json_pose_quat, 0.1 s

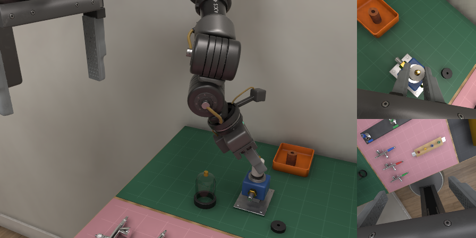R 456 31 404, 0 0 -100, 0 -100 0, 110. L 513 465 99, 42 39 -82, 68 -73 0, 23. Camera 797 -192 553, -54 71 -45, 79 61 0
{"right": {"position": [0.456, 0.031, 0.404], "rotation": [0.000, -1.000, 0.000, 0.000], "gripper": 0.110}, "left": {"position": [0.513, 0.465, 0.099], "rotation": [0.109, -0.887, -0.350, -0.282], "gripper": 0.023}}

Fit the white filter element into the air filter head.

{"left": {"position": [0.513, 0.465, 0.098], "rotation": [0.109, -0.887, -0.350, -0.281], "gripper": 0.050}}
